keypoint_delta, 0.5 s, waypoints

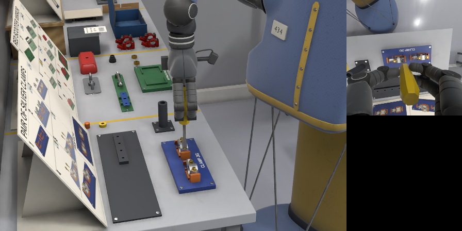R 15 678 1210, 2 100 -8, 6 -8 -99, 18, tips 0 -20 158, 15 19 160, -15 20 160. Base. Camera 813, -1 49 87, 100 2 0

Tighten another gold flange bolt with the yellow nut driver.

R504502501502499483484501515t500503500i500497499m500496499 B500500500
